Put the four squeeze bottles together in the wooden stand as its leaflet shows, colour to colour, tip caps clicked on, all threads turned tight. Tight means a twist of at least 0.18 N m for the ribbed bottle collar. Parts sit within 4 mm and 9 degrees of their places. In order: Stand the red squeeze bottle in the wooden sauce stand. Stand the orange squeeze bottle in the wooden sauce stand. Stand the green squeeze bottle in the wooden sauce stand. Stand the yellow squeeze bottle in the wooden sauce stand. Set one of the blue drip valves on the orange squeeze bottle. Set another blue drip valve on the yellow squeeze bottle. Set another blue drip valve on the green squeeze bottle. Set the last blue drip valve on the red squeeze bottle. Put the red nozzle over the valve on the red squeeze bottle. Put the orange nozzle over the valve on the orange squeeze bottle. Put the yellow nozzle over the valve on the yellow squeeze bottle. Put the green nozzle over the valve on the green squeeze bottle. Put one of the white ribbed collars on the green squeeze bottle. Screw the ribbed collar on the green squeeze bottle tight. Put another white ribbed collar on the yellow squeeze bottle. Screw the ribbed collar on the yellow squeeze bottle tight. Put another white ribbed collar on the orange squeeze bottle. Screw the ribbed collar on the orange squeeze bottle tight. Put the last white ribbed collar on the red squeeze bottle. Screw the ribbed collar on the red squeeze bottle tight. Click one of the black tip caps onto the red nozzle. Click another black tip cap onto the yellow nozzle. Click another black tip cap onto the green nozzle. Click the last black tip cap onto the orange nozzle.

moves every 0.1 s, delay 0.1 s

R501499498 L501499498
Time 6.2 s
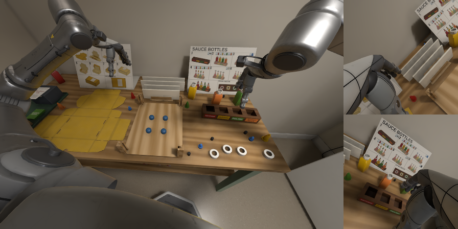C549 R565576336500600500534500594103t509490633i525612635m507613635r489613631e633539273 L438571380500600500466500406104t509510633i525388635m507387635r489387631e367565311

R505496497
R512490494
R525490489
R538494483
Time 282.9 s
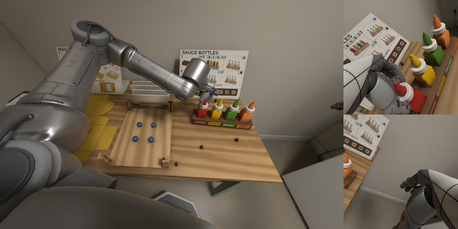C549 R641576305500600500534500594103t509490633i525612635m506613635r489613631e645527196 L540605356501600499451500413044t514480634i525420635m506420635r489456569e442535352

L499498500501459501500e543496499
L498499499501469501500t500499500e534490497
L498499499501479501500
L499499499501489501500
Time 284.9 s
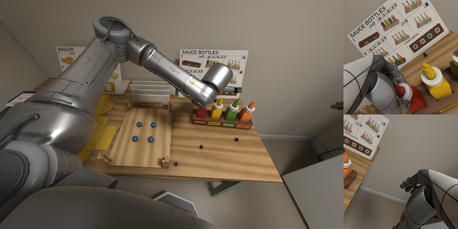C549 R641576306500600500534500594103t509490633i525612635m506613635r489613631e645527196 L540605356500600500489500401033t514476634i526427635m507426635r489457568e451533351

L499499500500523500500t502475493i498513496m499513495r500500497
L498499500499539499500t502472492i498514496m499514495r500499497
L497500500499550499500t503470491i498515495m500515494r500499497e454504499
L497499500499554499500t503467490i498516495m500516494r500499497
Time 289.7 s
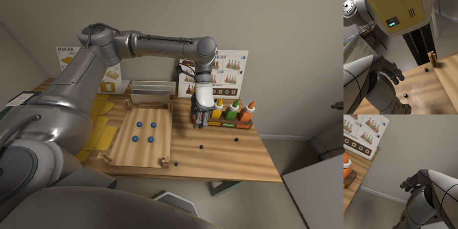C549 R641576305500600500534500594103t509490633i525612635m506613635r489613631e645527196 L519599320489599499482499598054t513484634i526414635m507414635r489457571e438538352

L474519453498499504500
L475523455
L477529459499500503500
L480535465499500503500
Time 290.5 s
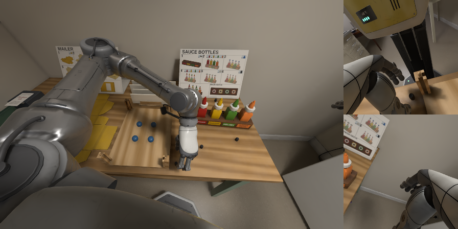C549 R641577306500600500534500594103t509490633i525612635m506613635r489613631e645527196 L504625292480598497480500598054t513484634i526414635m507414635r489457571e437551353

L498511499
hold
hold
L499501500t500498500
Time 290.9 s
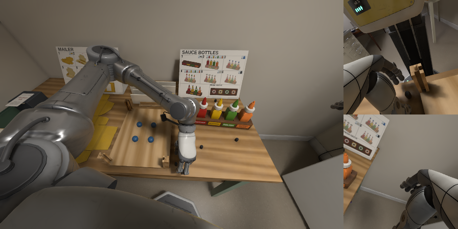C549 R641576306500600500534500594103t509490633i525612635m506613635r489613631e645527196 L504627292480598496481500598054t513484634i526414635m507414635r489457571e437552353

L498507499t501495500i500503500m500504500
L497513498t501494500i500505500m500505500
L497514498m500505500
L497511499t501496500i500504500m500505500
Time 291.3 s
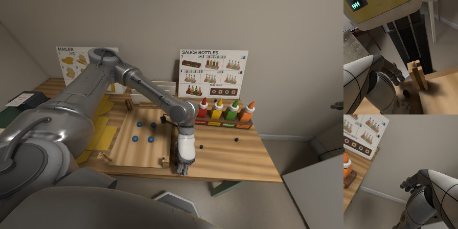C549 R641576306500600500534500594103t509490633i525612635m506613635r489613631e645527196 L504632291480598496481500598044t514479634i526418635m507419635r489457571e437556353

L497506499t501497500i500504500m500505500
Lt501497500i500504500m500505500
Lt501497500i500504500m500505500
Lt501496500i500504500m500505500
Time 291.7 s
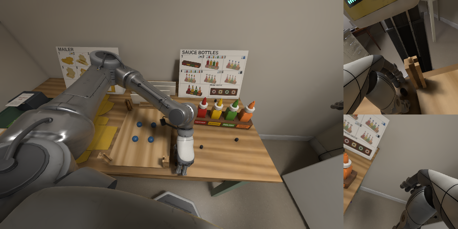C549 R641576306500600500534500594103t509490633i525612635m506613635r489613631e645527196 L503633291481598496481500598035t514475634i526423635m507425635r489457571e436557353

Li500504500m500505500
Lt501496500i500504500m500505500
Lt501496500i500504500m500505500
Li500504500m500505500
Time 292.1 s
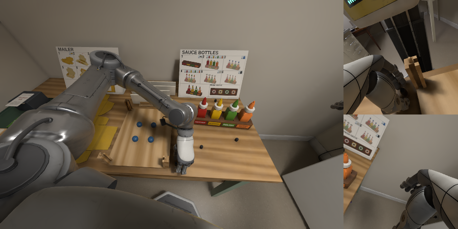C549 R641576306500600500534500594103t509490633i525612635m506613635r489613631e645527196 L503633291481598496481500598024t515470634i526429635m507432635r489457571e436557353

Lt501496500i500504500m500505500
Li500504500m500505500
Lt501496500i500504500m500505500
Lt501496500i500504500m500505500
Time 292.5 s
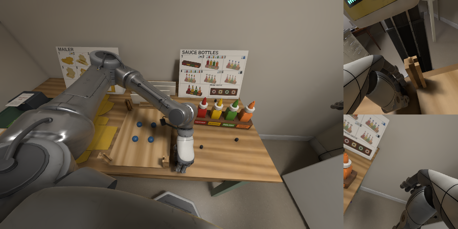C549 R641576306500600500534500594103t509490633i525612635m506613635r489613631e645527196 L503633291481598496481500598015t516467634i526433635m507437635r489457571e436557353

Li500504500m500505500
Lt501496500i500504500m500505500
Lt501496500i500504500m500505500
Lt500501500i500502500
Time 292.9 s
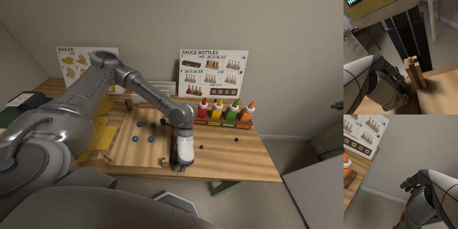C549 R641576306500600500534500594103t509490633i525612635m506613635r489613631e645527196 L503633291481598496481500598007t516463634i526437635m507443636r489457571e436557353

Lt500495498i499502499m500502498
Lt501489496i499504498m500503497r500499497
Lt501487496i499504498m500503497r501500497
Lt501491498m499503499r501500497
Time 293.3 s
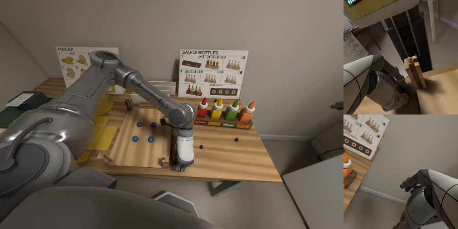C549 R641576306500600500534500594103t509490633i525612635m506613635r489613631e645527196 L503633291481598496481500598005t517462633i526437635m507443634r489457568e436557353

L499499499t500492498r500500497
Lt500493498r500500497
L499497499t500492498i498507498m500502499r500500497
L499486500500499500500t500492498r500499497
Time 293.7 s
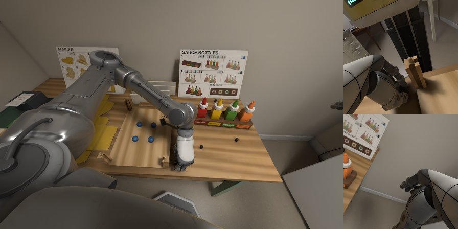C549 R641576306500600500534500594103t509490633i525612635m506613635r489613631e645527196 L503632291480598496480500598004t517461634i526436635m506446634r489457565e436556353

L500472501500496500500t500492498r500499497
L502459506500490500500t500491497i499508498r500499497
L505454511500485500500t500489496i499509497r500499498e482465496
L508456518500482500500t500488496i498510497m500502499
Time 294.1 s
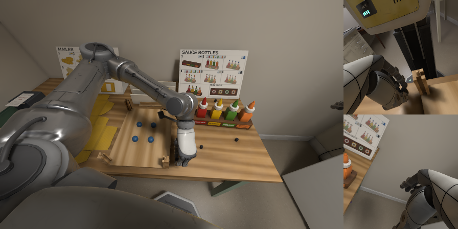C549 R641576306500600500534500594103t509490633i525612635m506613635r489613631e645527196 L505615295482598493465500594003t517460633i526436636m506446634r489455561e431545352

L511463523500480500500t500488496r500498499
L513470527499480500500t500488496
L514476529499480500500t500489496i498511496
L515481530500481500500t500489496m500502500
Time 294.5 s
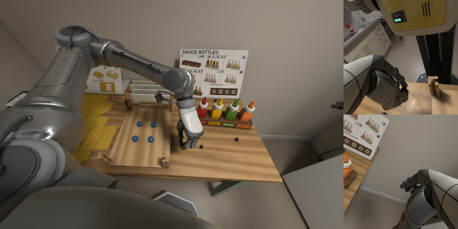C549 R641576306500600500534500594103t509490633i525612635m506613635r489613631e645527196 L511604306484598488440500580003t517460633i526436636m506446634r489453560e424537349

L515484530500481500500t500489496e494490497
L515487530500481500500t500488496m500501500e495489497
L515489530500480500500t499488496
L515489530501480500500t499488496
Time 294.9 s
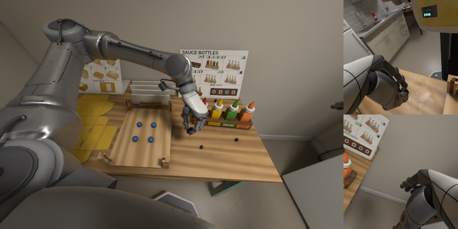C549 R641576306500600500534500594103t509490633i525612635m506613635r489613631e645527196 L518599317487598484423500563003t517461633i526437636m506446634r489453560e421533348

L515489530501481500500t499488496
L515489531501481499500t499488496
L515489531500481499500t499488496e502489498
L516488532500481499500t499488496e506489499
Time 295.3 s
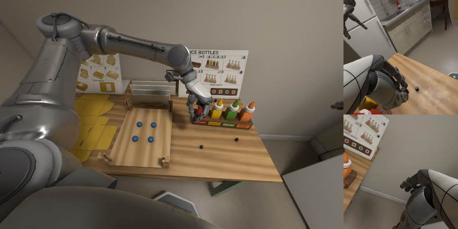C549 R641576306500600500534500594103t509490633i525612635m506613635r489613631e645527196 L525595330492598481408500540003t517461633i526437636m506446634r489453560e421529347

L517487533501481500500t499488496
L518487535501480500500t499488496
L519487537501481500500t499488496
L519487537501483499500t499488496e515491501
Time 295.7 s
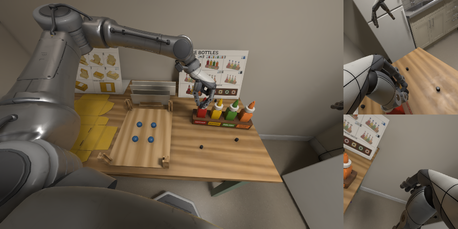C549 R641576305500600500534500594103t509490633i525612635m506613635r489613631e645527196 L534589346498598479401500510003t517461633i526437636m506446634r489453560e424526347

L518489534501486499500t499488496
L513496525501490500500t498488496
L508503516501495500500t498488496i498511496
L502504508t498488496
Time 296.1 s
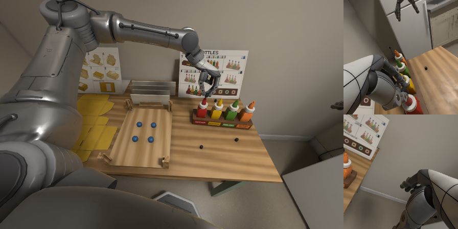C549 R641576305500600500534500594103t509490633i525612635m506613635r489613631e645527195 L539588356500598479400500498003t517461633i526437636m506446634r489453560e429524348

Lt498488496
L499500499t498489496
Lt498489496
L499500499t498489496m501500500
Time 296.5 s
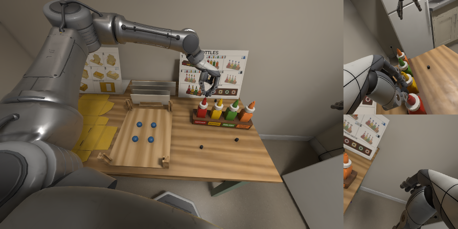C549 R641576305500600500534500594103t509490633i525612635m506613635r489613631e645527195 L540589357500598480400500498003t517461633i526437636m506446634r489453560e430525348

L497503500t498488496
L496506500t498488496
L497507500t498489496
L498507499t498489497
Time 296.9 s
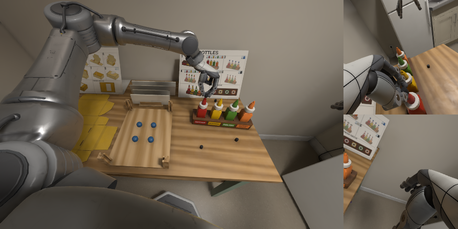C549 R641576305500600500534500594103t509490633i525612635m506613635r489613631e645527195 L539591357500598480400500498003t517461633i526437636m507446634r489453560e429526348

L499507499t498489497
L499507499t498488496
L499504499t498488496
Lt498488496
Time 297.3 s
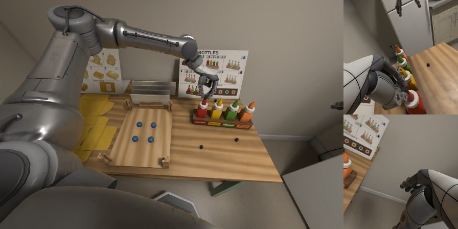C549 R641576305500600500534500594103t509490633i525612635m506613635r489613631e645527195 L539593357501598480400500498003t517461634i526437635m507446634r489453560e430527349

Lt498488496i497511496
Lt498488496m500500501
Lt498486495i497513495m499501500
Lt499480492i497516493m499503498
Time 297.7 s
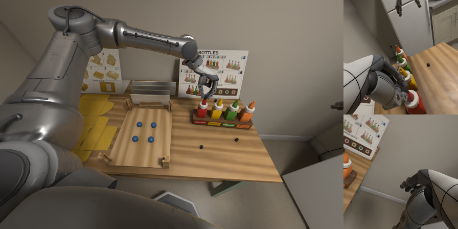C549 R641576305500600500534500594103t509490633i525612635m506613635r489613631e645527196 L539593357501598480400500498003t517461634i526437635m507446635r489453560e430527349

L498502499t499479492m499504498
L498503499t499478492i496517494
L499504499t499479492m500502500
L499505499t499479492i496518493
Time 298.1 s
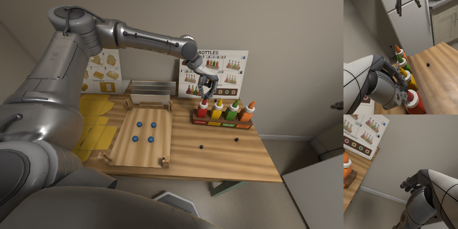C549 R641576306500600500534500594103t509490633i525612635m506613635r489613631e646527196 L539594357501598480400500498000t517459633i526436636m506449633r489453560e430528349

L499506499t499480492m501500500
L498506499t498480492i496519492
L498506499t498480492m500499501
Lt498480492m500498501
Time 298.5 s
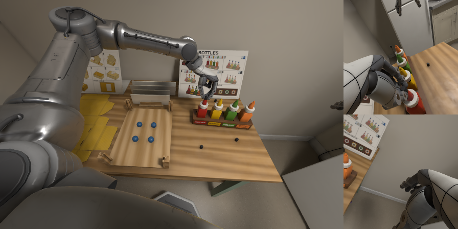C549 R642576306500600500534500594103t509490633i525612635m506613635r489613631e646527196 L539594357501598480400500498000t517459633i526436636m507450633r489453560e430528349

Lt498480492
Lt498480492
Lt498480492
Lt498485494i498515494
L499502499t499495498i499505498m500499500
L499500499t500501500i499500500e503498500
Li499499500
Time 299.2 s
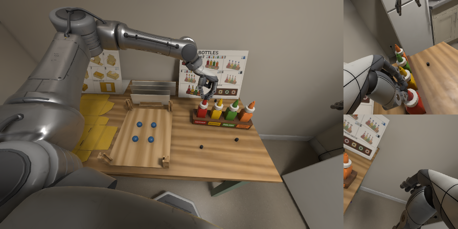C549 R641576306500600500534500594103t509490633i525612635m506613635r489613631e645527196 L540595357501598480400500498002t517461633i526435636m506449633r489453560e430528349

Lm500498500
Lt500501500i500499500
L498499499t500503500i500497500m500496501
Lt499508500i499494499m500488502r500501503
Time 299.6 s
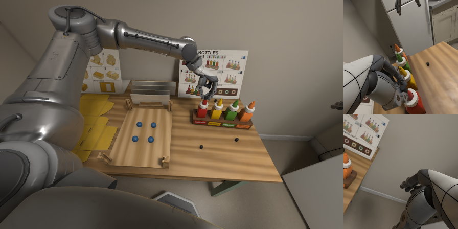C549 R641576305500600500534500594103t509490633i525612635m506613635r489613631e645527195 L539595357500598480400500498007t516463633i526432636m506446633r489453560e430527349

Lt498511500i500492499m500479502r500501506
Lt498512501i500491500m500473501r500501506
Lt499507501i500495501m500486501r500501506
Li500499500m500496500r500502505
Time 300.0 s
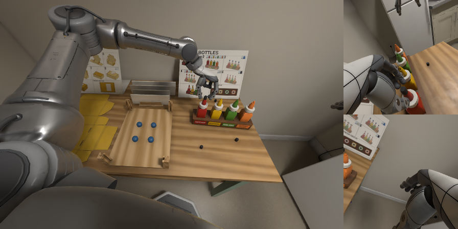C549 R641576305500600500534500594103t509490633i525612635m506613635r489613631e645527195 L539595357500598480400500498036t514475634i525423636m506421635r489455568e430527349

L498494497m500503501
L498484495t500499500r500501502
L497482486501501500500
L497491474502501500500
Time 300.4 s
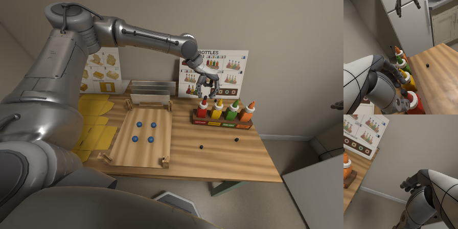C549 R641576305500600500534500594103t509490633i525612635m506613635r489613631e645527195 L539590354500598480400500498034t514474634i526425635m506424636r489457571e429525347

L495503462503502499500e496487495
L494511454504504499500
L494516449505505500500
L494518447505505500500
